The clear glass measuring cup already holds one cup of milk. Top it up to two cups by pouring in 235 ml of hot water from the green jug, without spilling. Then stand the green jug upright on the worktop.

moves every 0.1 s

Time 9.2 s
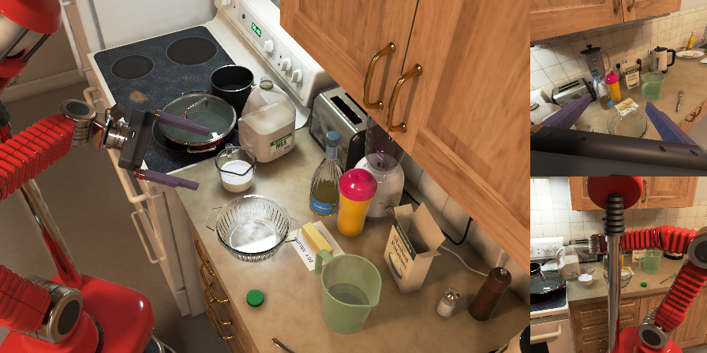C547 R463706457592538500487531406128

R500499500500500500460
R502500498500500500460
R505503494499499500460
R509506489499497501500
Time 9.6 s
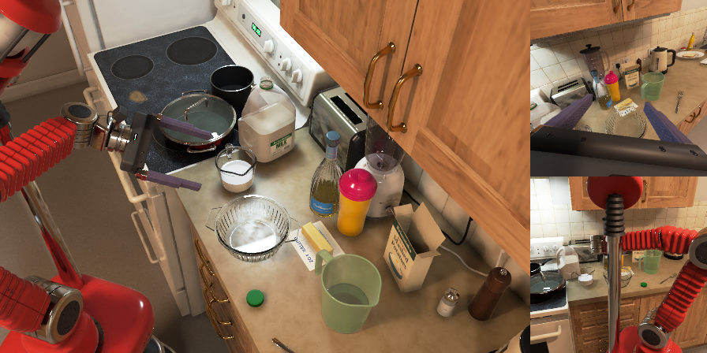C547 R465707455592538501488531406116

R513508485498496501460
R518512480497494501460
R522515475496492501460
R524516473496491500460
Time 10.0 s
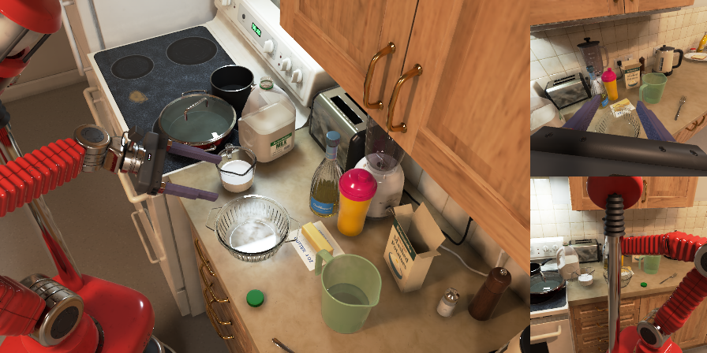C547 R473713446591540508497526403080

R523515475496490499460
R521514477496490498465
R520513478495490498500
R519513479494490499500
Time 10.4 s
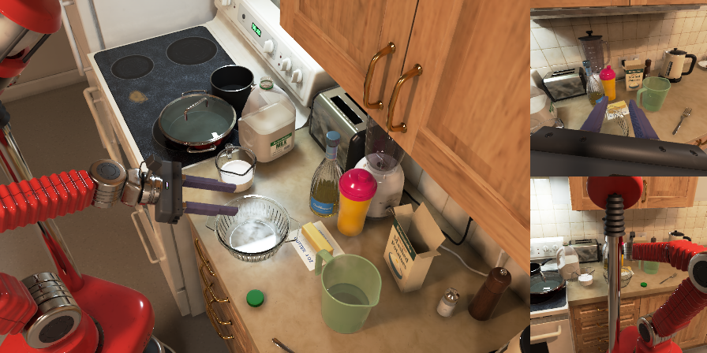C547 R483719436590539519512519403044

R519513480494490499500
R519515480495490500500
R520517480496491502500
R522515479497492502500
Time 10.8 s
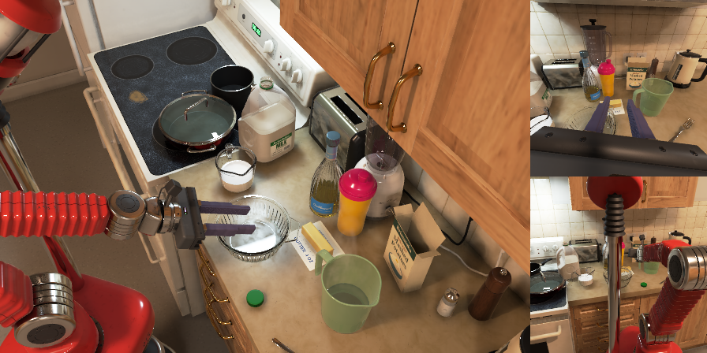C547 R491726428586541529526512404040

R524516479496490503500
R525519479494488503500
R527523479492486504500
R530525480491485505500
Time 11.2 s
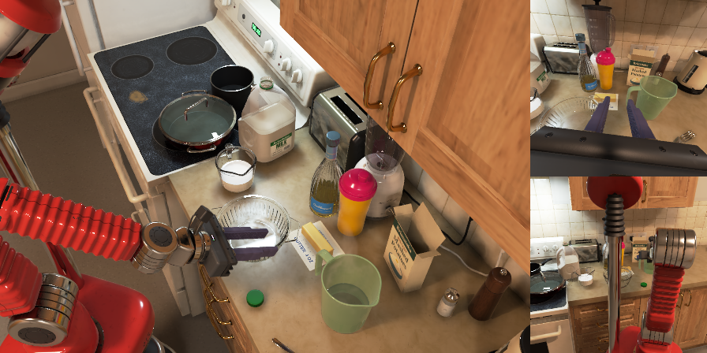C547 R503736418577549540544505410040

R531528483491486507500
R529527489493489506500
R526524495495492504500
R522519500497495502500
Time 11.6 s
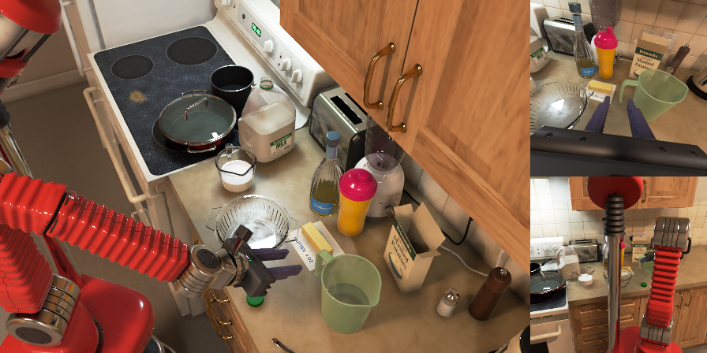C547 R515747414566559547557501418040

R517514503498498501500
R511509504
R506505504500500500500
R503501502
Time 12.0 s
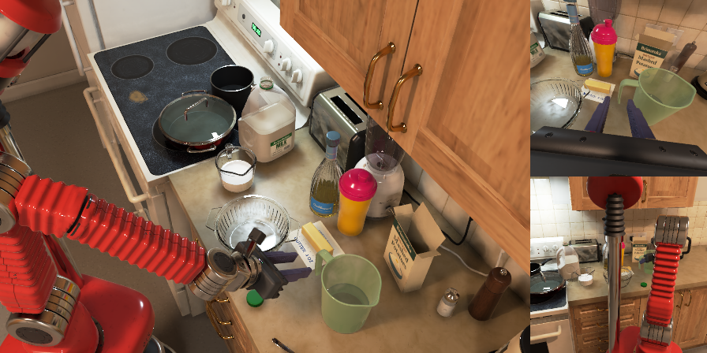C547 R520751416565560547559500419040

hold
hold
hold
hold
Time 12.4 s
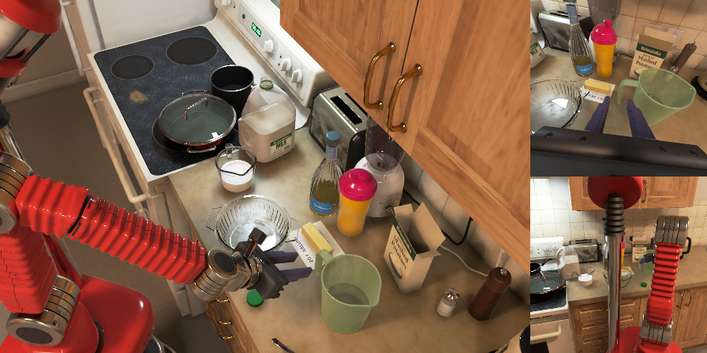C547 R520751416565560547558500419040

hold
R499498500
hold
hold
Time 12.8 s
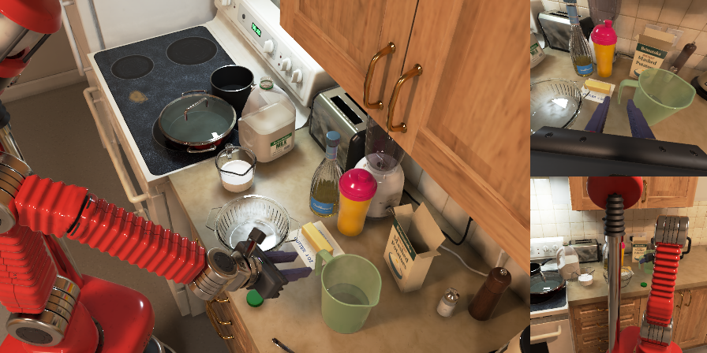C547 R520751416565560547558500419040

R503501502
R508504505
R516508508
R521510510
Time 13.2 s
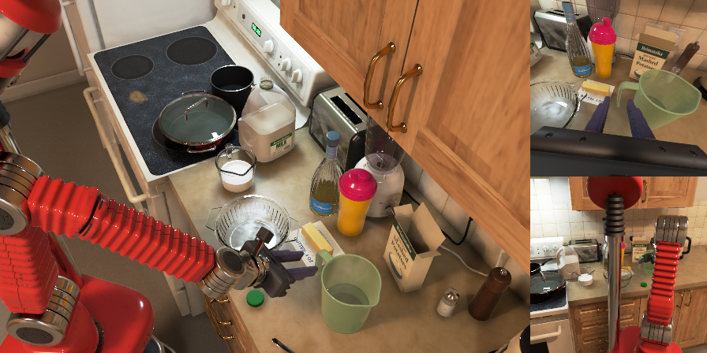C547 R525754419565560547558500419040

R522514512
R521515514
R518515513
R514512510
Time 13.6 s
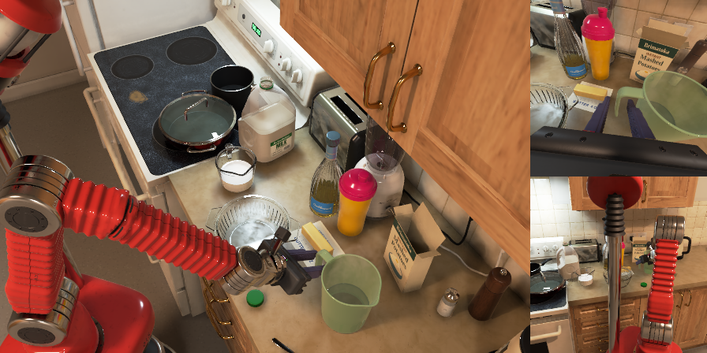C547 R533761424565560547559500419040

R509507507
R506504504
hold
hold
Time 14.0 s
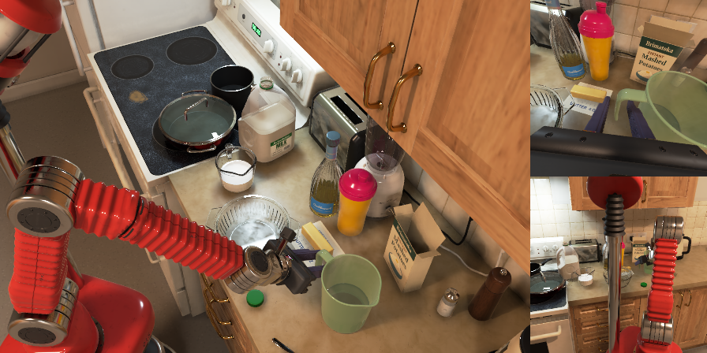C547 R535763426565560547558500419040

R500498500
R500499500500500500460
hold
hold
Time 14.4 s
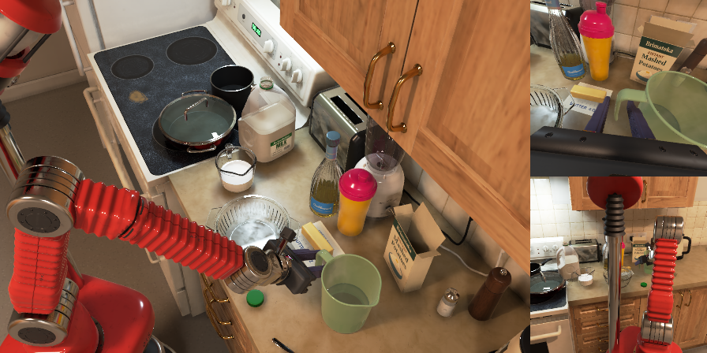C547 R535763426565560547558500419040

hold
hold
hold
hold
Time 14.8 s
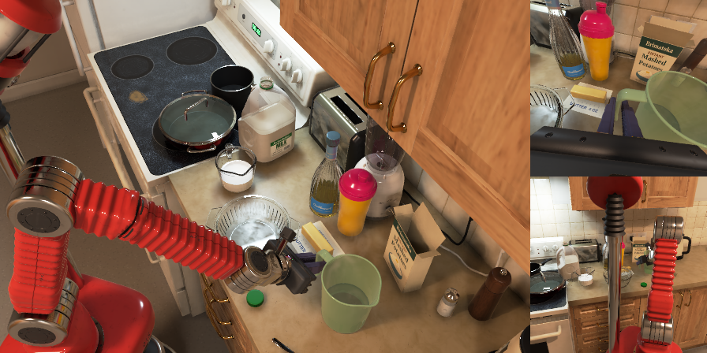C547 R535763426565560547558500419010

hold
hold
hold
hold
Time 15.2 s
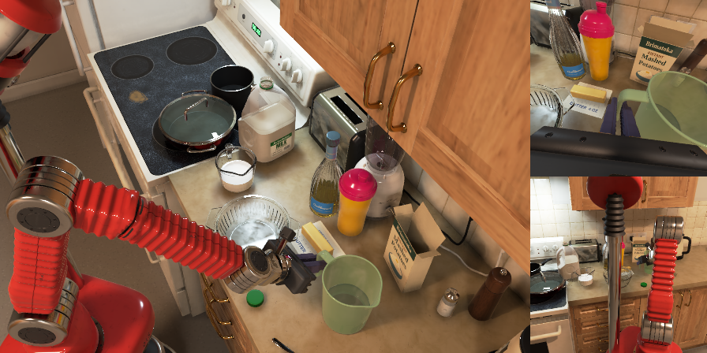C547 R535763426565560547558500419009

hold
R499494501
R498488501
R495481502500500499500
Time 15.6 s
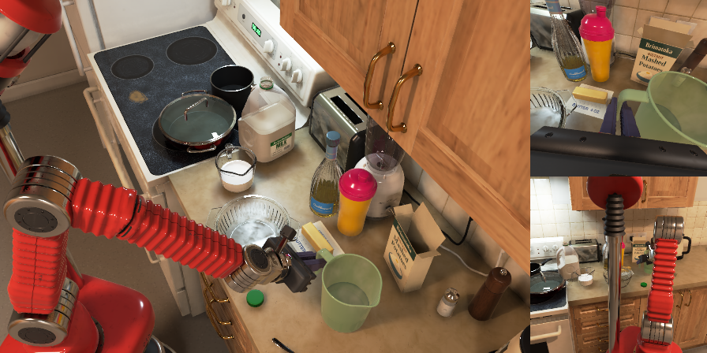C547 R535760426564560548558502419009

R490474504
R481469509498498498500
R473468514498497498500
R466470518498496498500
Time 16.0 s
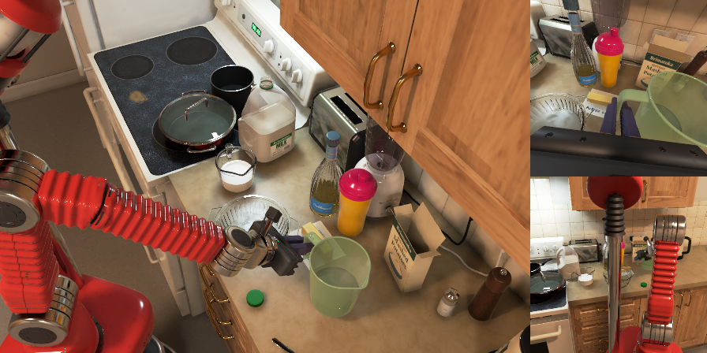C547 R525749431564559549560501420009

R461472521498494499500
R458474524499493499500
R458476526499493499500
R458477527499493499500
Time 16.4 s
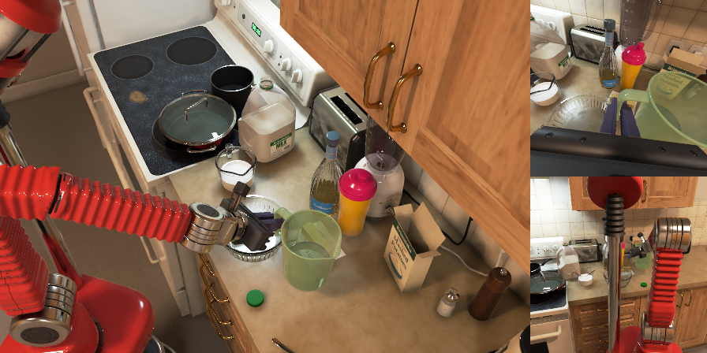C547 R508739441559560554567501425009

R458478528499492499500
R458479529500492500500
R459479530501492501500
R459479531502492502500
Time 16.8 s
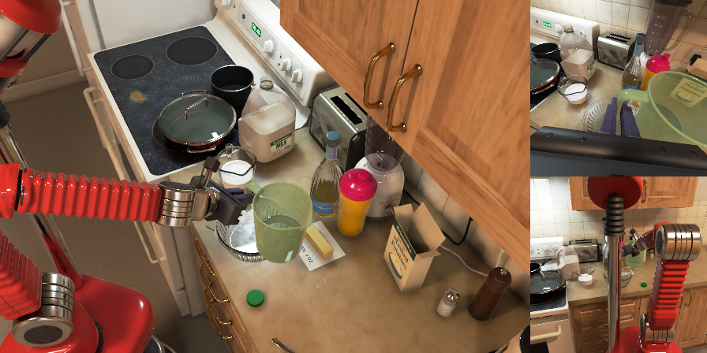C547 R489731454551560561574505433009

R459479532503493502500
R460480534504493503500
R460480535504492504500
R461480536505492506500
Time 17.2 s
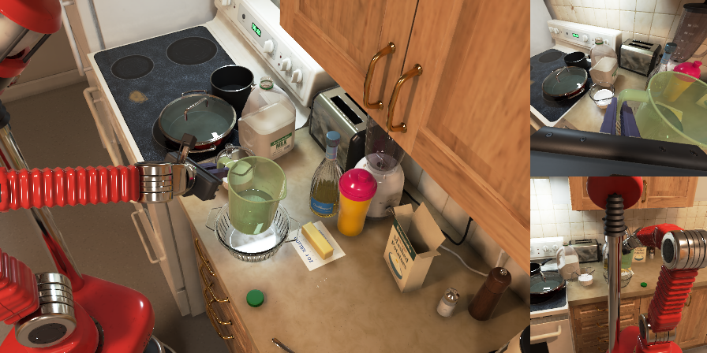C547 R472723468540559570580515442009

R462480536505492507500
R463482538506493507500
R464482540506493508500
R464484541506493509500
